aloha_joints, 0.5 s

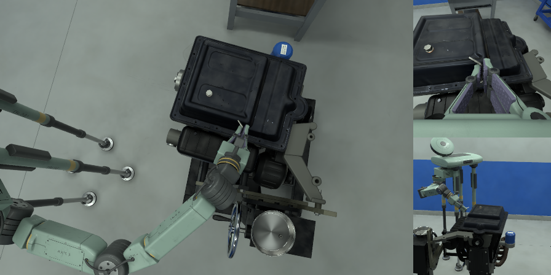R joints -33 93 -70 64 -73 61 -28, 402 733 1035, -42 68 -60, 85 53 0, 4. Torso joints 618. Camera 476 552 1885, -14 9 -99, 56 83 0
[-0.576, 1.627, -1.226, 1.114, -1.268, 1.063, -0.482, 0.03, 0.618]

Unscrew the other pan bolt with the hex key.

[-0.523, 1.813, -1.449, 1.504, -1.914, 0.959, 0.750, 0.00, 0.617]
